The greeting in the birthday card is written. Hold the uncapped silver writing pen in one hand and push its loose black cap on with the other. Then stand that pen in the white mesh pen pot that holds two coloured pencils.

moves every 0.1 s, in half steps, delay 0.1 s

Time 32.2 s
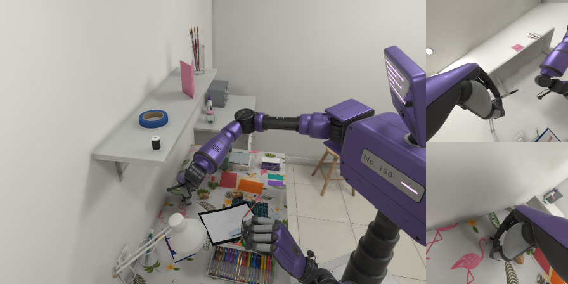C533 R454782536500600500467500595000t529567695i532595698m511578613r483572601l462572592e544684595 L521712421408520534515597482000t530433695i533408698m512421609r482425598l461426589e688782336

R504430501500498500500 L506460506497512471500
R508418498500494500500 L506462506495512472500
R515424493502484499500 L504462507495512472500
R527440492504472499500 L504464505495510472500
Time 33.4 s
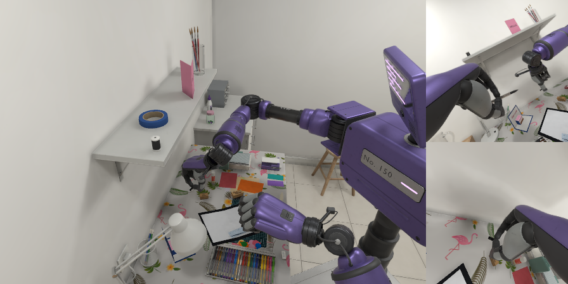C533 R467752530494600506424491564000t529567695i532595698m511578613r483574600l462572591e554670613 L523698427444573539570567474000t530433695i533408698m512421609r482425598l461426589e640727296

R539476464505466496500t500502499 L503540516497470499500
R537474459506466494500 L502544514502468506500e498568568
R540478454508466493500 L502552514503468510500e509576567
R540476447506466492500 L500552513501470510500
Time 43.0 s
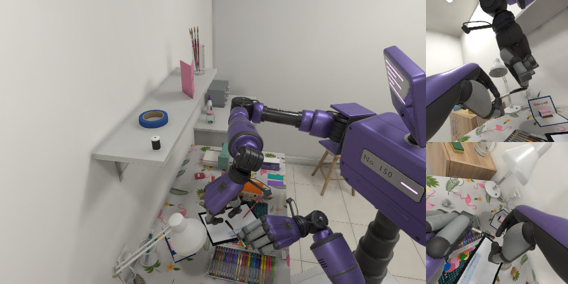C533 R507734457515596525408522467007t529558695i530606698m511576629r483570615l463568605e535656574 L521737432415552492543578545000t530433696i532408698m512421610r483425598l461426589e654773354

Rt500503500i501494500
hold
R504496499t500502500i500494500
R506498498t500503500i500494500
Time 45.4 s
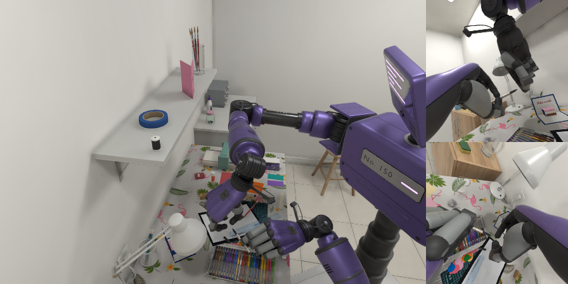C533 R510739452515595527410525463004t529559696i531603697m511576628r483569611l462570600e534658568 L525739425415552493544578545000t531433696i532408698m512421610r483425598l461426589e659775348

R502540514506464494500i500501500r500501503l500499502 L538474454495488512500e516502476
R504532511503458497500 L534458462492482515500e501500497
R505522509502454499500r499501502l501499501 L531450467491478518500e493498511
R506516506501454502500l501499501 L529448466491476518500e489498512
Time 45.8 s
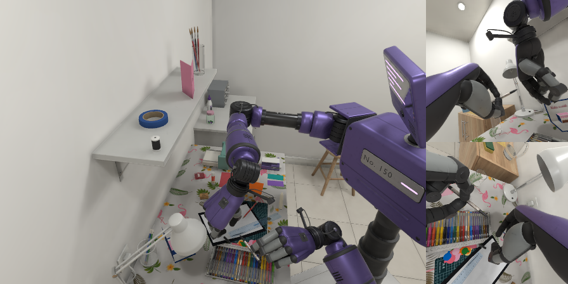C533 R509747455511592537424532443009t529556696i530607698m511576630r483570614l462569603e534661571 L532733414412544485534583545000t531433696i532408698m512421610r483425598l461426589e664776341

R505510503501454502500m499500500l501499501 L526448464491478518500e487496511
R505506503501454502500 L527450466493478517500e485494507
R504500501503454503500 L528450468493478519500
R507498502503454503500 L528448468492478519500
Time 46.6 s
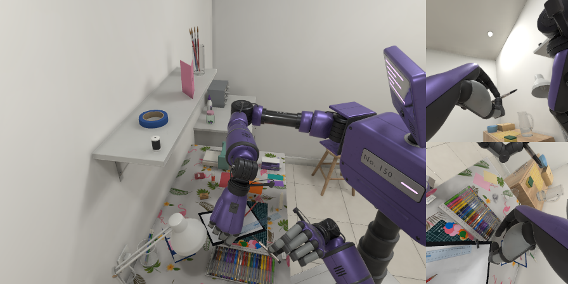C533 R509750456479589540481536409009t529556696i531607698m510576630r482570616l463568604e536663578 L544711397412518455498592540000t531433696i532408698m512421610r483425598l461426589e661775344

R507496502506456498500 L516468478495486512500e482490497
R506498505508456498500 L514472483497488509500
R504500507507456496500 L511478488496492508500
R506500505507456496500 L508484491497494505500
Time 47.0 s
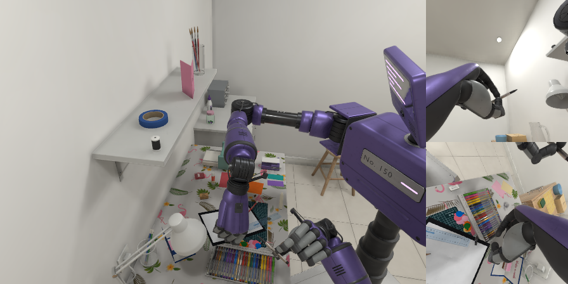C533 R509750456466587535515541410009t529556696i532607698m510576630r482570616l463568604e537662579 L548703392416508447486592536000t531433696i532408698m512421610r483425598l461426589e658773343

R506498506509456495500 L505490496499496503500
R505500509511456494500i499500500e492506473
R504500507510456493500e491506471
R504500507510456493500e490510468
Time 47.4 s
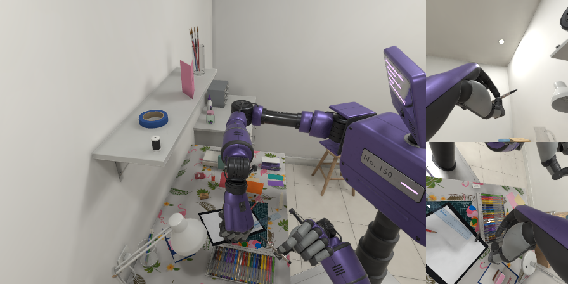C533 R509750457458587526546546424009t529556696i531607698m510576630r482570616l463568604e536663578 L549701390417506444483592535000t531433696i532408698m512421610r483425598l461426589e658773343

R505502509512456492500e489512466
R505504509512458492500e489510457
R505502509512458492500e489508457
R503502510512458490500e489508457
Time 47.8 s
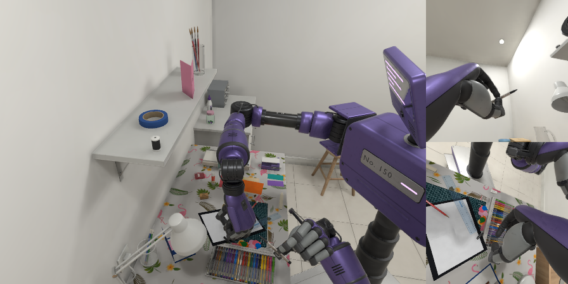C533 R509751458455588516572547449009t529556696i531607698m510576630r482570616l463568604e535663575 L549701390417506444483592535000t531433696i532408698m512421610r483425598l461426589e658773343

R506506511512456490500 L503502501500500500500
R502504512512456490500
R504502511512458490500
R503502510512458490500
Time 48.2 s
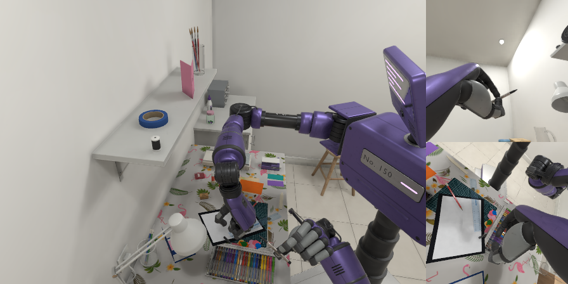C533 R510752459457590506588543480009t529556696i531607698m510576630r482570616l463568604e534664571 L549701390417506444483592534000t531433696i532408698m512421610r483425598l461426589e658773343

R503506510512458490500i501500500m499500501e489506445
R502506512512458490500
R502504512510456491500
R504506511510456491500
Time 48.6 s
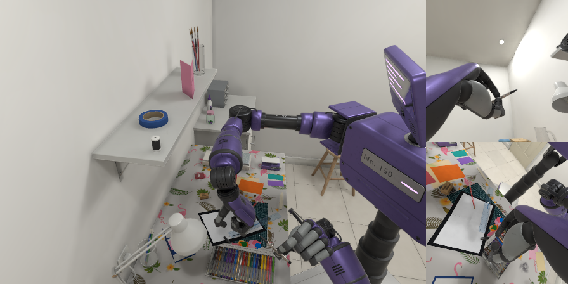C533 R511753461465593497592535514009t529556696i532607698m510576630r482570616l463568604e533664565 L549701390417506444483592534000t531433696i532408698m512421610r483425598l461426589e658772343

R502508512512458490500
R501506510512458490500e491506446
R501506508510458491500e492496450
R502510508508460491500e493476446
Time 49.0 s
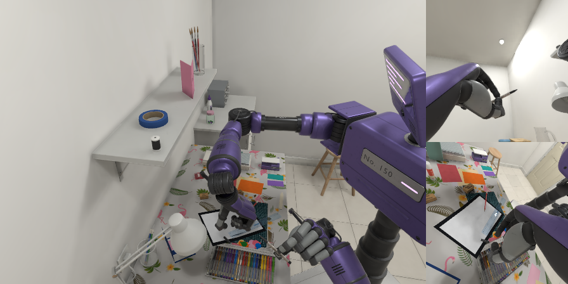C533 R512755463475597491584526547009t529556696i532607698m509576630r482570616l463568604e532666560 L549701390417506444483592535000t531433696i532408698m512421610r483425598l461426589e658772343

R507528502508470493500e494492449
R511548494507482496500e495520451 Lt503480489
R514562491504492499500e495540458
R513556489e497536463
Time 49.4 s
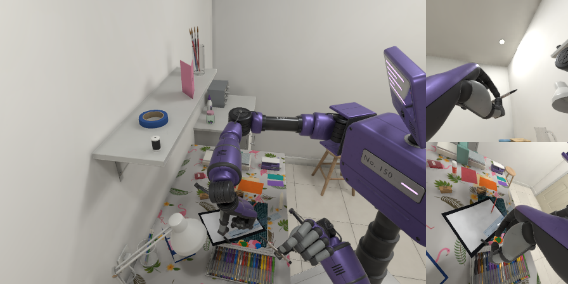C533 R513762463485598490572518567009t529556696i532607698m509576630r482570616l463568604e531664554 L549701390417506444483592535000t530433696i532408698m512421610r483425598l461426589e657773343

R514542491
R510528493
R506514498
R504504501
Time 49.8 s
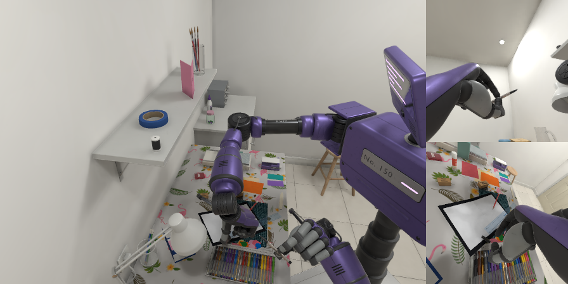C533 R515772461484598491571518568009t529556696i532607698m509576630r482570616l463568604e531669550 L549701390417506444483592535000t530433696i532408698m512421610r483425598l461426589e658772343

hold
hold
R492510507500504500500
R482520516499508498500
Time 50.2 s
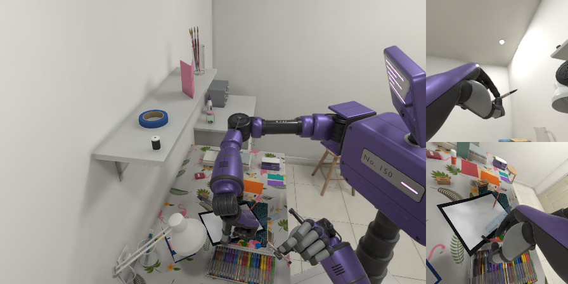C533 R516773461484598490571519568009t529556696i532607698m509576630r482570616l463568604e531669551 L549701390417506444483592535000t530433696i532408698m512421610r483425598l461426589e658772343

R479524519497508499500
R482520516496508499500
R492520509
R499522504
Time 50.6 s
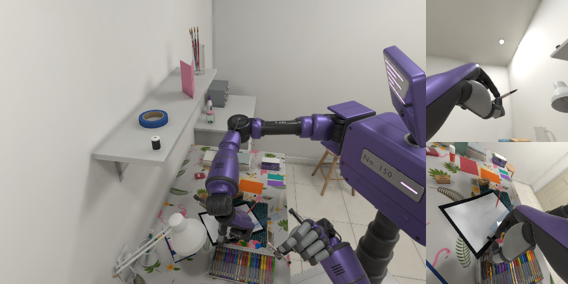C533 R511778464485598490575518563009t529556696i532607698m509576630r482570616l463568604e531672553 L549701390417506444483592535000t530433696i532408698m512421610r483425598l461426589e658773343

R503520501
R502512499
Ri500501500
R503500501
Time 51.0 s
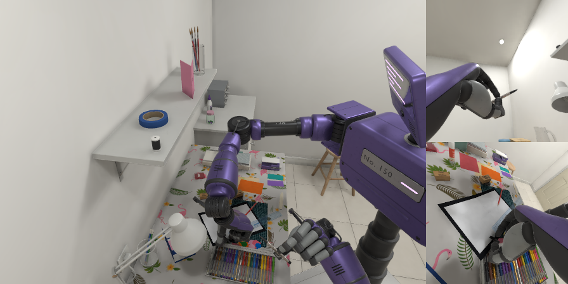C533 R511782464485598490576518563009t529556696i532607698m509576630r482570616l463568604e531675554 L549701390417506444483592535000t530433696i532408698m512421610r483425598l461426589e658772343

Re498504480
Ri499501501
Ri498502501
Rt500505500i499497501
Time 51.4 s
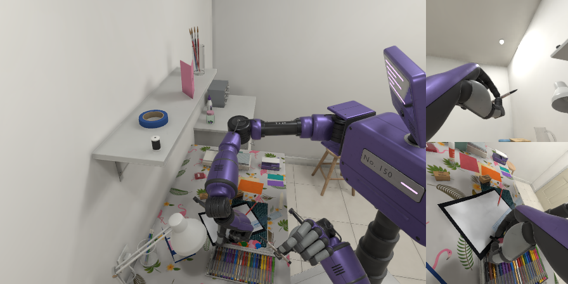C533 R511782464484598490576519563009t529556696i532607698m509576630r482570616l463568604e531674553 L549701390417506444483592535000t530433696i532408698m512421610r483425598l461426589e658773343

R503502501i500496501
Rt500505499i501496500
Rt500503500i501495500
Rt500502500i501495500
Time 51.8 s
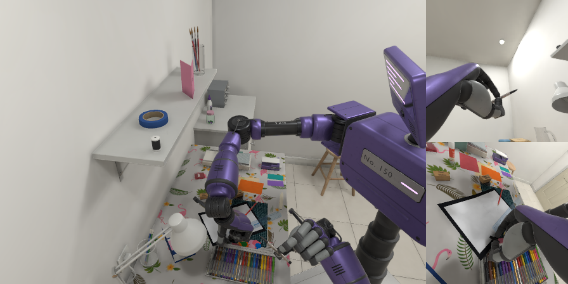C533 R511782464484598490576519563002t529561696i532604698m509576630r482570616l463568604e531674553 L549701390417506444483592535000t530433696i532408698m512421610r483425598l461426589e657773343

Rt500502500i501495500
Rt500503500i501495500
Rt500503500i500495500 Lt502479489i502512495
Rt500504500i500495500
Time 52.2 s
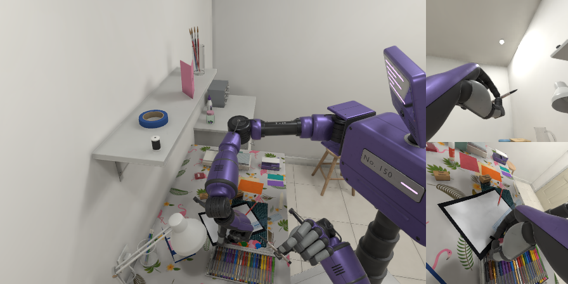C533 R511782464484598490576519563000t529564696i533598698m509576630r482570616l463568604e531674553 L549701390417506444483592535000t530433696i532408698m512421610r483425598l461426589e657773343

Rt500504500i500495500
Rt500501499i500499499m500500499r500501499
R502496499t501503498i500497498m501500495r500501495l501501496
R502488499m501499494r500500495
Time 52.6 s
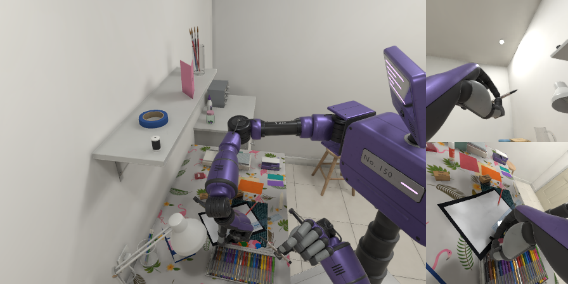C533 R511782464484598490576519563000t529566697i533595699m509576630r482570615l463568604e531674554 L549701390417506444483592535000t530433696i532408698m512421610r483425598l461426589e657773343

R503480501t501504498i500495498m501500494r500500495l501501496 L501496502
R503476501m500500494r500501495l501501496
R503468501i499495498m501500494r500501495l501501496
R502456499t500504499m501500495r500501495l501501496 L500498500501500502500
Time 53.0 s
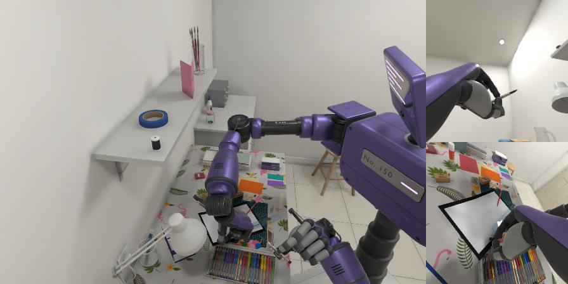C533 R511779464484598489576519563000t530566695i533595698m511576622r483571609l463570599e531673554 L549701390417506444483592534000t530433696i532408698m512421610r483425598l461426589e657773343

R501436497500502500500i500496498m501500495r500501495l500501496e498476488
R504418499498506501500m500501496r500501496l500501496e498466488 L501496502499498503500
R508426499494516500500m500501496r499502497l500501497
R513452500487528500500 L499496503
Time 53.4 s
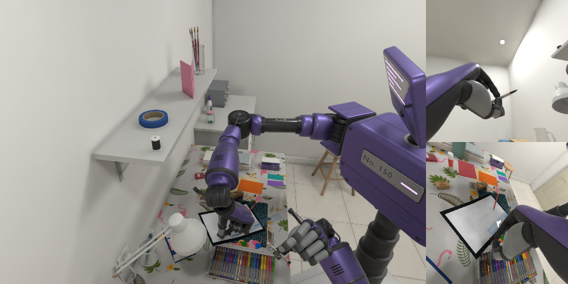C533 R511766464483598489577520561000t529566696i532595699m512576615r483571603l462572593e532666556 L548701390418505444482592534000t530433696i532408698m512421610r483425598l461426589e657772343

R515480501484536501500m500501498r499502498
R514484498480538502500 L496498501
R516480497479538500500e512512557 L500494500498500501500
R516480499477538499500e514512556
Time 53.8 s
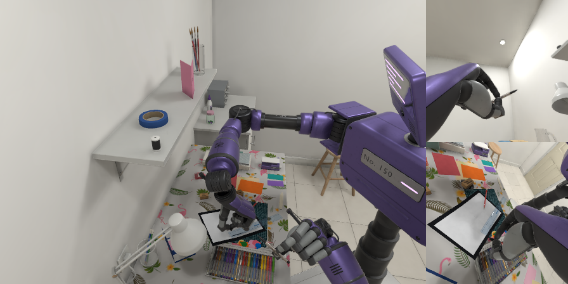C533 R513758463477596483588528538000t529566696i532595699m512577613r482573601l462572592e534665568 L547701390418504443481592534000t530433696i532408698m512421610r483425598l461426589e657772343

R516486497477536499500 L498498501
R513486496477536499500 L496496501
R518490496476536497500 L500500500498500501500
R515492495474534498500 L499500498498502501500
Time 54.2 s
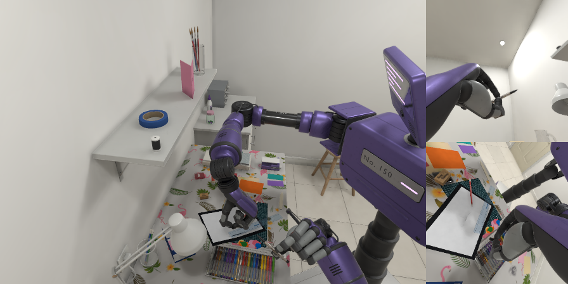C533 R516755462469592477594533506000t529566696i532595699m512578612r482573601l462572591e538666583 L547700390418504443481592533000t530433696i532408698m512421610r483425598l461426589e656772343

R515492495474534498500 L497498499
R517490495474534498500e530524560
R517490493472534498500e531520557 L500498500
R514486491472534498500t500503499i501495497e529518552 L500500500498502501500
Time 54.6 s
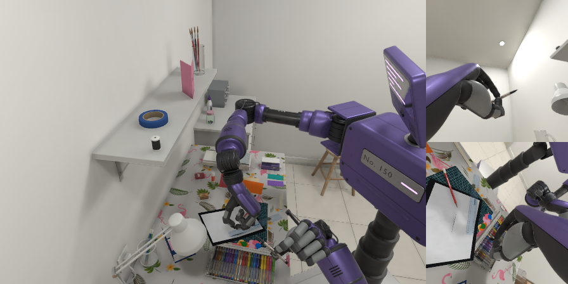C533 R518753460462588472591531474000t529566696i532595699m512578612r482573601l462572591e544669598 L546700389417503444481593533000t530433696i532408698m512421610r483425598l461426589e656771342

R514488491474534498500 L497502499497502499500
R513486488472534498500 L497498499
R515482487472532498500 L500496500
R515478487472532496500 L503498501
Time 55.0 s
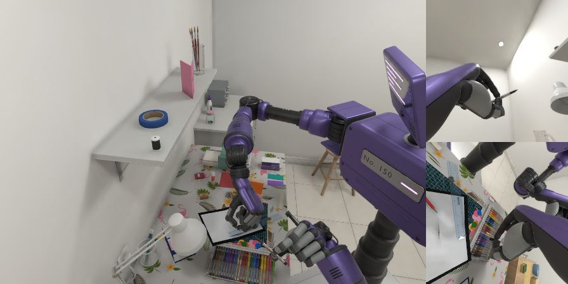C533 R520750457453583468580524445000t529566696i532595698m512578612r482573601l462572591e552671610 L545700389417503445482593532000t530433696i532408698m512421610r483425598l461426589e656771340

R509476482472532496500 L499500498499502498500
R508476481472532496500
R512474477472532496500 L500498500
R512470477472532496500 L500498500
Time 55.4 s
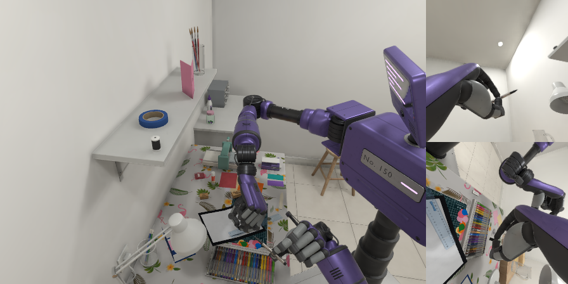C533 R521745453447578467562510422000t529566696i532595698m512578612r482573601l462572591e558673619 L544700389416503445483593532000t530433696i532408698m512421610r483425598l461426589e656771340

R510466474473530494500 L499500498498500501500
R509462470473530494500
R506460467475530493500 L500498500500502500500
R506458465475530493500 L500498500500502500500
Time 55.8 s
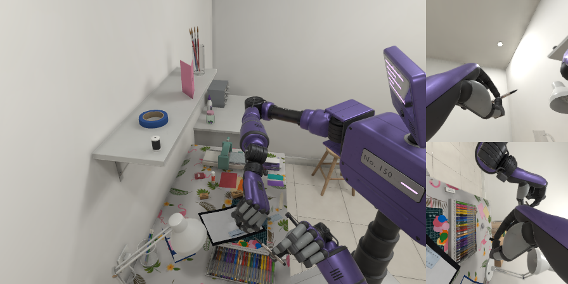C533 R521737447442575467540491409000t529566696i532595698m512578612r482573601l462572591e560678621 L544701388416503445483593531000t530433696i532408698m512421610r483425598l461426589e657771339

R502452461475532493500
R501446456476534491500e470550451 L502500499
R497438453476534491500 L500498500
R495434451476532491500 L500498500498502501500
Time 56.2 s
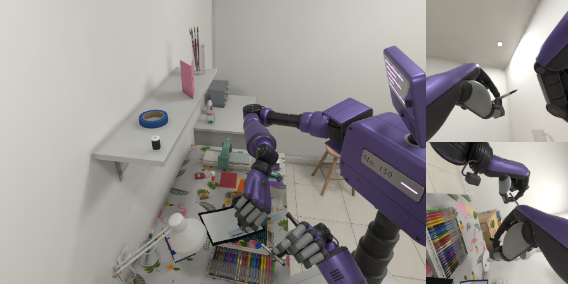C533 R521727439441574470514472405000t529566696i532595698m512578612r482573601l462572591e557687615 L544701388416503446483593531000t530433696i532408698m512421610r483425598l461426589e657771338

R494432447479534488500 L500498500
R491426444481534487500
R489422438483534486500e442512378 L502498499
R489420438485536486500e442500365
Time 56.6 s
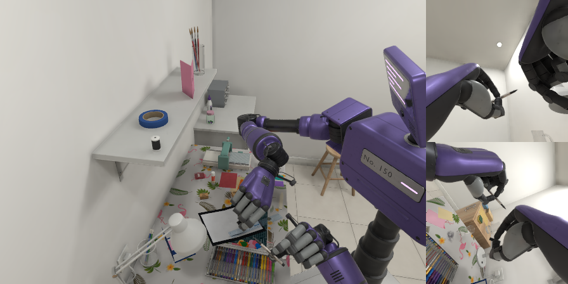C533 R519712429442577473486458410000t529566696i532595698m512578612r482573601l462572591e547694597 L543701388415502447483594531000t530433696i532408698m512421610r483425598l461426589e657770337

R487418439488536487500e447490359 L500500500499500498500
R488424443490532488500e457482365
R496436447493528490500e467482376 L502498499500502500500
R508452451494522494500e477484394 Lt501479488
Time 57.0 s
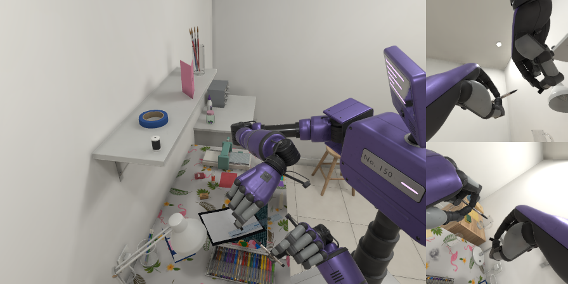C533 R516696417447582479458453422000t529566696i532595698m512578612r482573601l462572591e536690569 L543701387416503446484594530000t530433696i532408698m512421610r483425598l461426589e657770337

R518472457497514497500 L503498501e493492490
R523494467
R519502481499502503500
L501498502
